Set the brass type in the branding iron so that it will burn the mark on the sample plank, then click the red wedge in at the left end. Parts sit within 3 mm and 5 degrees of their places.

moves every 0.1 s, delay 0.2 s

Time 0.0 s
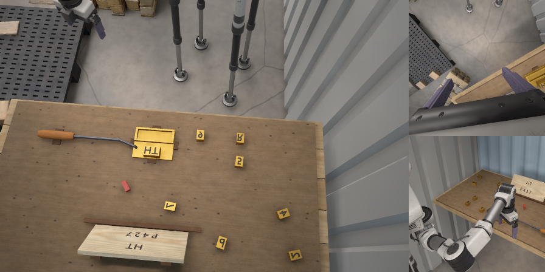C570 R405720422500600500589500455110e406680510

hold
B503502500
B510509500
B520518500
B530526500
B538533499
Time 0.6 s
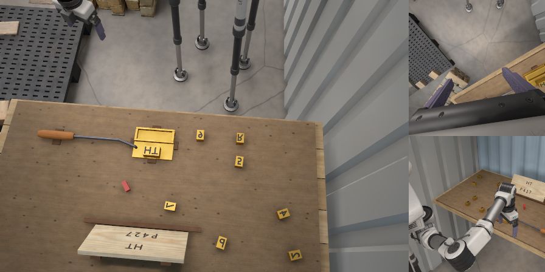C570 R406720419500600499589499455110e406680508

B543537499
B544539499
B543538500
B539534500
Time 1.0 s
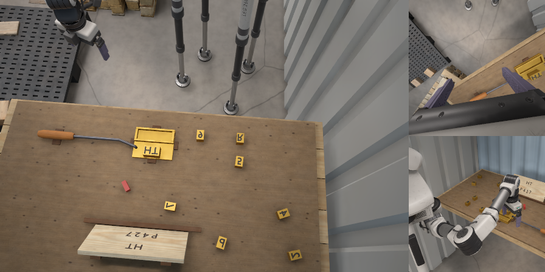C570 R411720399500600500589500455110e411680490

B534529499
B526522499
B516514500
hold
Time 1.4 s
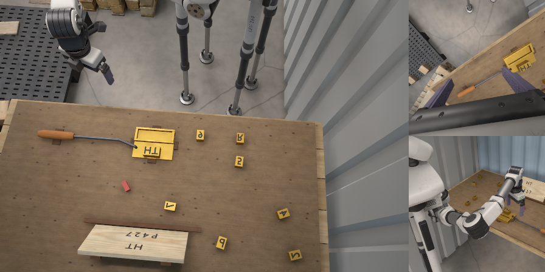C570 R416720380500600500589500455110e416680468

hold
hold
hold
hold
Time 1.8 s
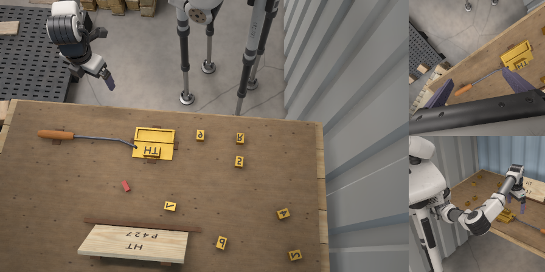C570 R417720376500600500589500455110e418680463

hold
hold
R506502493501503500460
R513505485502506499460
R521509474503509498460
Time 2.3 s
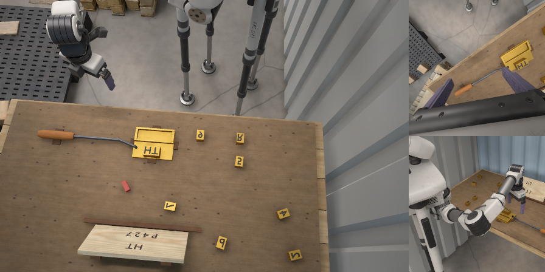C570 R417720375500600500589500454110e418680463

R528512466504512497500
R535514458505515497460
R539515454505517496473
R541516451505517495500
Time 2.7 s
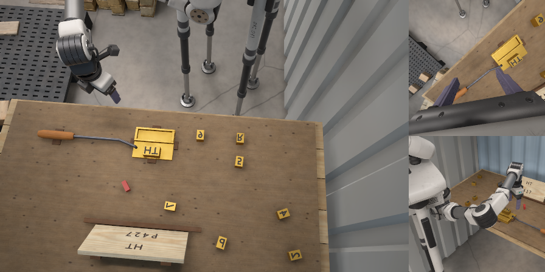C570 R426724364504600505581500442076e416678452

R541516451504517495500
R541516451504518495500e508500444
R541516451503518495500
R542516450503518494500
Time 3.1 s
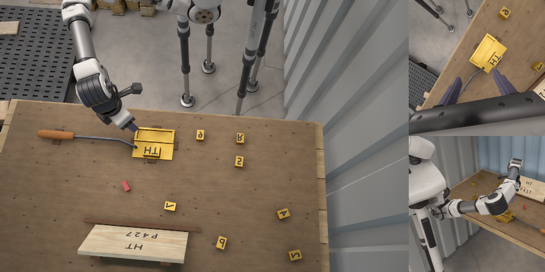C570 R443731343512599510565500424063e416677428

R542516449503518493500
R541516449502518493500
R541515449502518494500
R541515450501518493500
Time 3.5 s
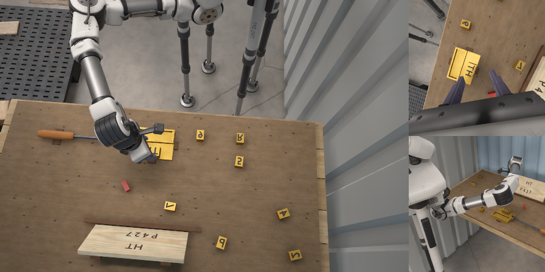C570 R460738323523597512543501410056e421680405

R542516449501518493500
R541516448500518493500
R542515448500517493500e529515461
R541515448500518493500
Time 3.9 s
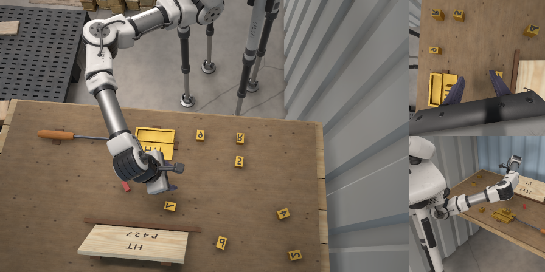C570 R477744302534594507518501402056e430687386

R541516448499518493500
R540516447498518493500
R539515448498518493500
R535514453498516493500
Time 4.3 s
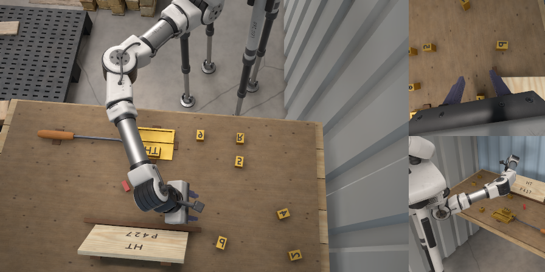C570 R494751280544590498494501400056e443694370

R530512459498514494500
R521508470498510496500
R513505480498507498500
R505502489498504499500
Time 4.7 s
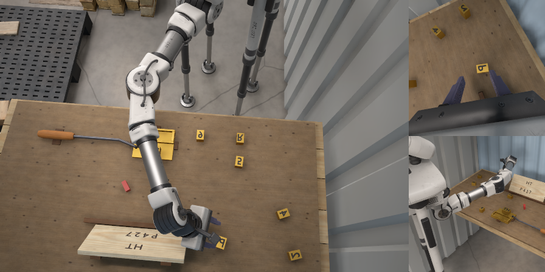C570 R508756262550586487472501404056e458701359

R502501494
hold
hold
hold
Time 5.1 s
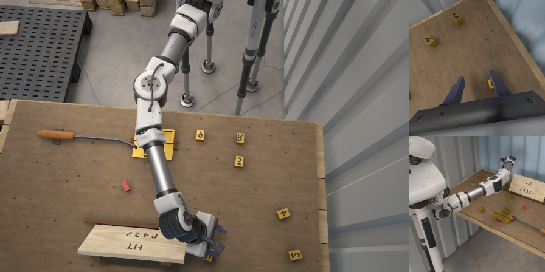C570 R511757258550585483468500405056e463703356

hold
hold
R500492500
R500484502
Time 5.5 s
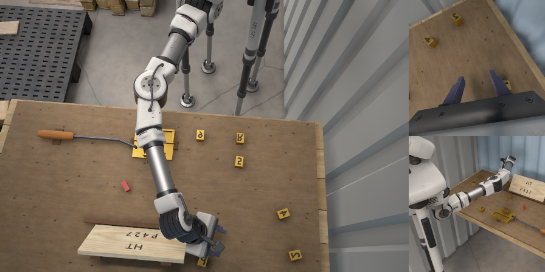C570 R511757258550585483468500405056e463703356

R501479513500501499500
R501481527499502497500
R501492542499504496500e449486532
R501505551498505495500e446488539
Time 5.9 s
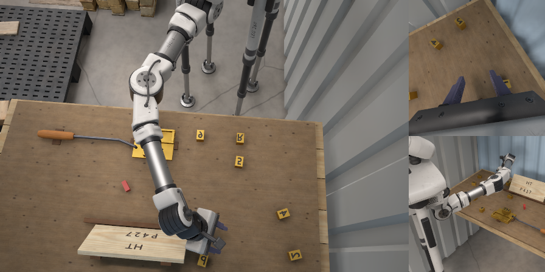C570 R511751261551584482467500406056e460700358

R502514557499504495500
R502515556499504495500
R503514550499504495500
R502512541499503496500
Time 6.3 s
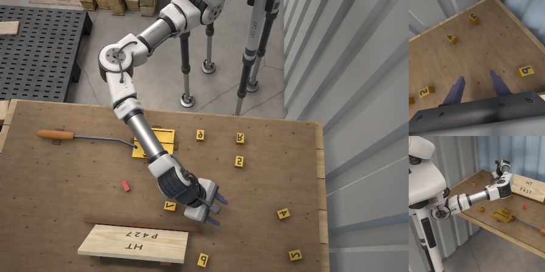C570 R512752282555580477461500408056e440695372

R502508530499502497500
R501506519
R500504510500500499500
R500502505
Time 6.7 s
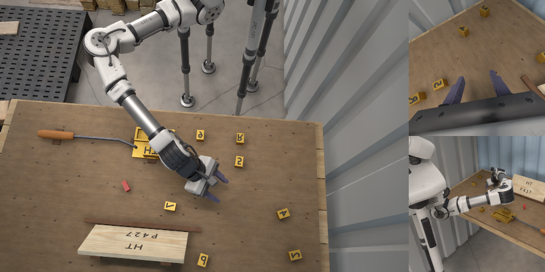C570 R513756297557577472457499410056e429694385

hold
hold
hold
hold
hold
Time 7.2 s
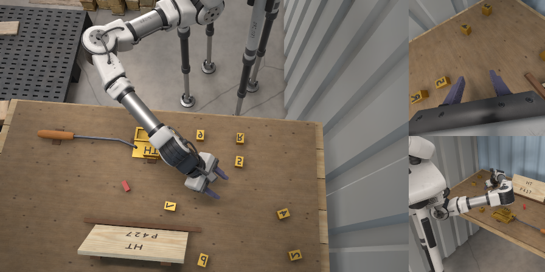C570 R513757299558577472457500410056e427694387

R500493500
R500484500
R500475500
R500472500
R500475500
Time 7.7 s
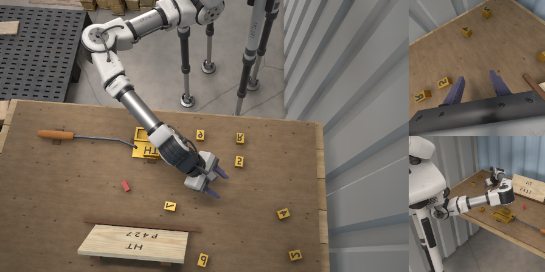C570 R513753299558577472457500410056e427692387

R500481500
R501490500
hold
hold
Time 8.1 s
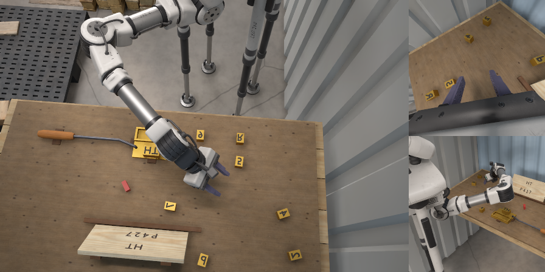C570 R513744299558577472457500410056e428688388

R500500500
hold
B506505500
B516514500
B527524500
B535531501
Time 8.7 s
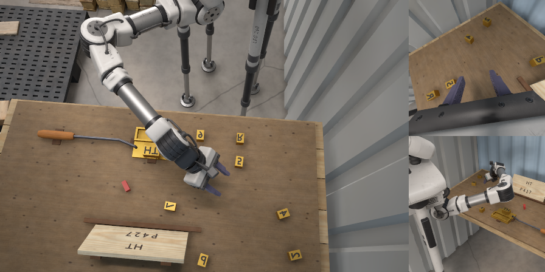C570 R513743299558577472457500410056e428687388

B538534501
B536532500
B529526500
B518516500
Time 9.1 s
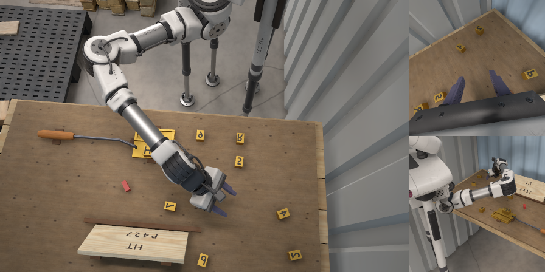C570 R518743282558577473457500410056e433687371

hold
hold
hold
hold
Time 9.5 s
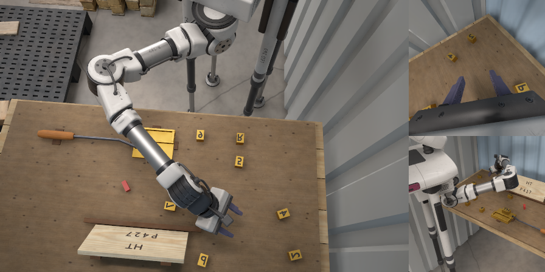C570 R521744270558577473457500410056e436688359

hold
hold
R500491500
R500481500500501500500
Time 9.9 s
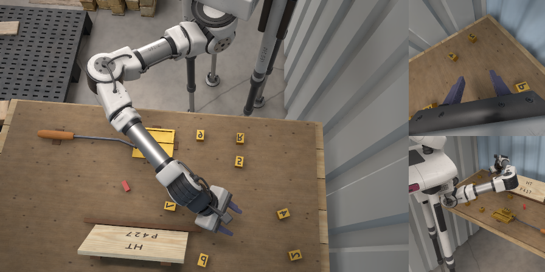C570 R521743271558577473457500410056e435687360

R499471497500506500500
R497469494500513500500
R495478490500521500500e504475508
R493492488501526501500e503485505
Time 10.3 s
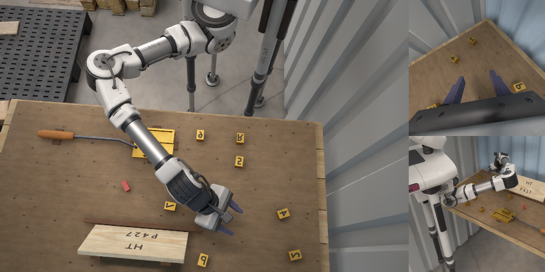C570 R521737271557577471454500411056e436684361

R493502487501529500500e503492501
R492505486500530500500e504495498
R492507487500530500500e504502493
R491508488500530501500e504510488
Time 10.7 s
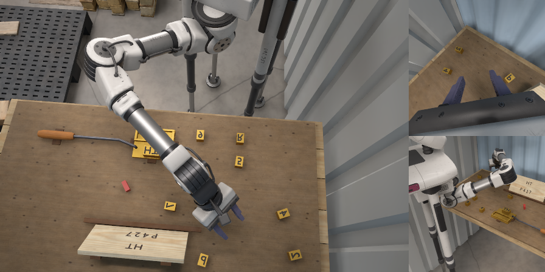C570 R518731266544577454427500431056e438676363

R491508487500530500500e505517483
R491507488500530500500e510511481
R491507488500530500500e516498481
R491507489500530500500e518501479
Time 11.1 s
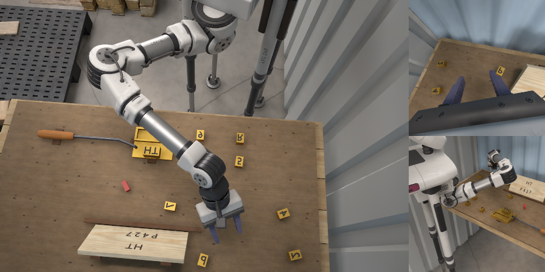C570 R515734261521578440406500467056e439679359

R490507490500530500500e518508477
R490509491501530500500e520508476
R491508491501530500500
R492507492501529500500
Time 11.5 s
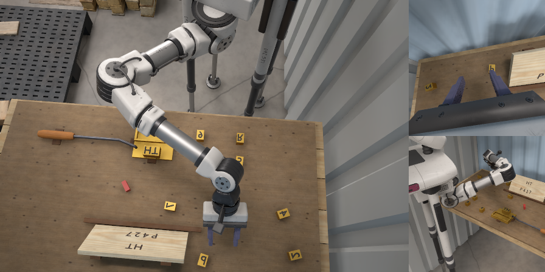C570 R511737256495578437400500509056e446681350

R492507492500529500500
R492507493500529500500
R492508493500530500500
R493507493501530500500
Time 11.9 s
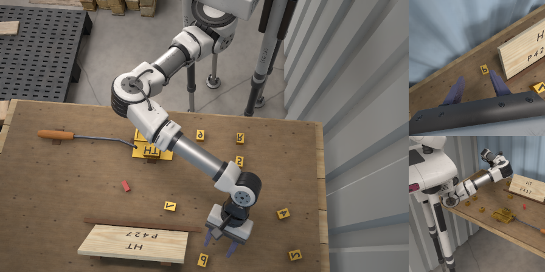C570 R507741253470579446413500549056e456682341

R493508494501529500500
R494508494501529500500e532506483
R494508494500529500500e533507484
R495506494500529500500
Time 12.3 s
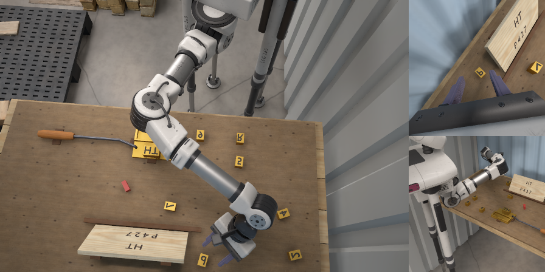C570 R504743250453579461437500577056e468685332

R495507495500529499500
R495508494500529499500
R495508494500529500500
R496509494500528500500
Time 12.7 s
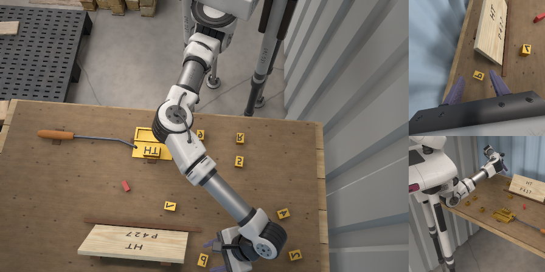C570 R501747248441579487479500598056e482690326

R497511495500526500500
R498514496500521499500
R499516497500513500500
R498516499
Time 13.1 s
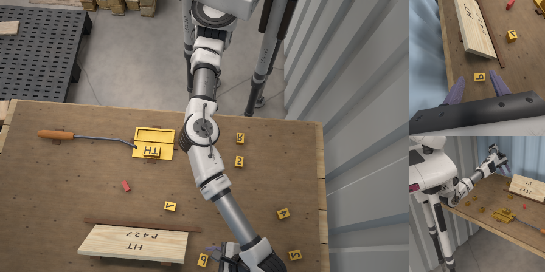C570 R500751245441580512519499598056e499698321

R499511499499501500500
R499506499
hold
hold
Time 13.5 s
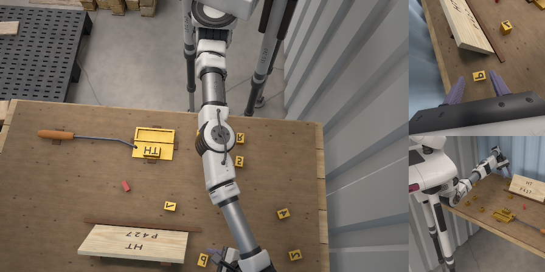C570 R499756245443580519530499595056e507704320

hold
R497504501
R495509503
R493516504
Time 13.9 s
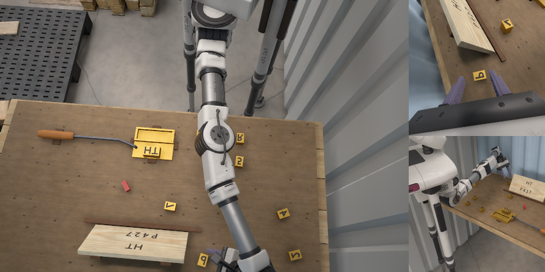C570 R499757245443580518530500595056e507704320

R493519504
R495521503
R497519501
R499516500
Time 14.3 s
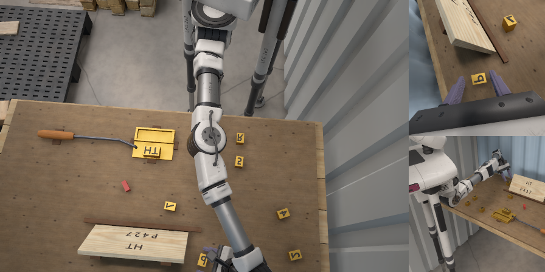C570 R497764246443580518530500595056e501706320

R499512500
R500507500500500501500
R500502500
hold
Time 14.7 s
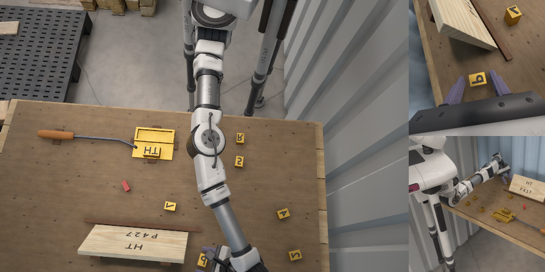C570 R496770246443580518530500595056e501709320

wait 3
R500500500500500500460
R500500500500500500460
R500500500500500500460
hold
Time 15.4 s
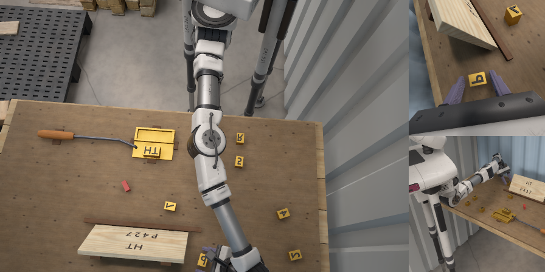C570 R496770246442580518530500595056e501710320

R500500500500500500460
R500500500500500500490
R500500500500500500490
R500500500500500500490
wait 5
R500491500
R500480500
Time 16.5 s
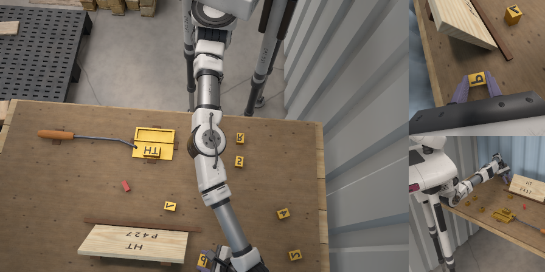C570 R496770246442580518530500595035e501710320

R499464500
R500454502500499500500
R498444504500495500500
R495440506500490500500e476452509
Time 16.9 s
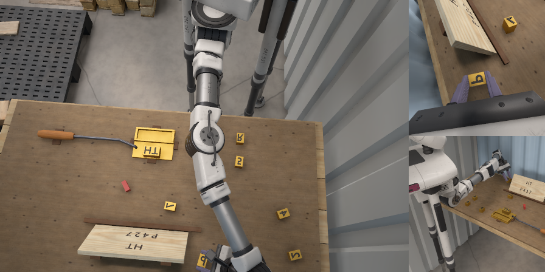C570 R496763246442580518530500595035e500706320

R490445511500483500500e463443518
R486456516500476500500e453446524
R484472520501472500500e447459528
R485483519501471500500e448473529
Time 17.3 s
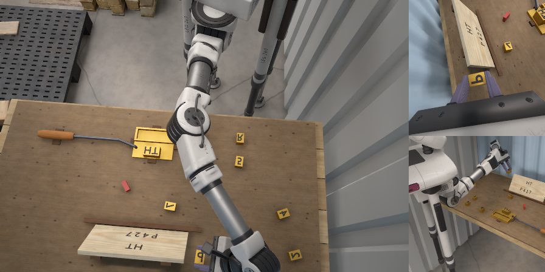C570 R493738250440580507512501599035e490687324

R486491519501471501500
R486496519500471500500e451490531
R487498519500471500500e450501532
R487498518500471500500e450509533
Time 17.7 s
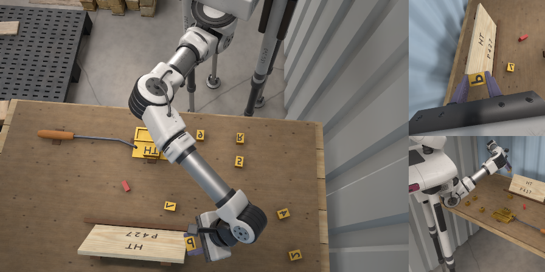C570 R487731257442579482471500596035e469674336

R488498518501471500500e452516534
R487497519500471500500e455515538
R488498520500471500500
R488498520500471500500
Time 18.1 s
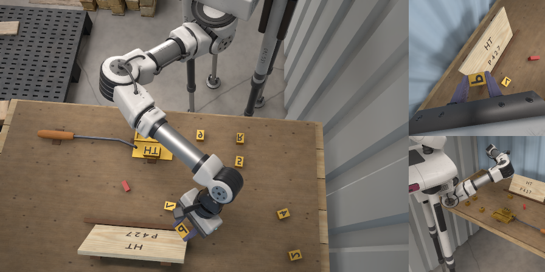C570 R482731265455580460434500575035e448676350

R489498520500471500500
R489498521500471500500
R489498521500471500500
R489498522501471500500
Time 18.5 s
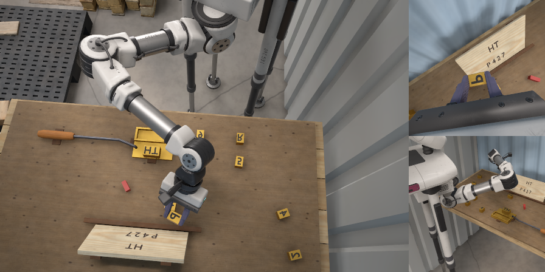C570 R478730274475580445409500542035e433680369

R489498522501471500500
R490498522500470500500e485515545
R490498523500470500500e488515543
R490497524500471500500
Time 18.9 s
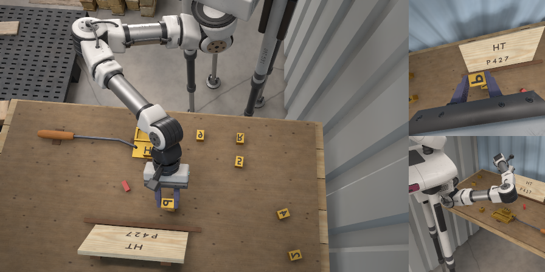C570 R473729283499580440400500502035e423687389

R489498524500471500500
R489498524500470500500
R489498525500470500500
R489498525501470500500
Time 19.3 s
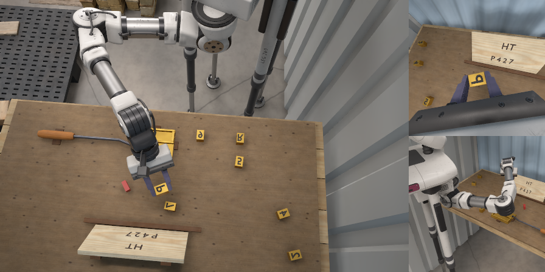C570 R470728291520580443406500466035e418695404

R489498526501470500500
R489498526501470500500
R488500527501471500500
R488503527501470500500
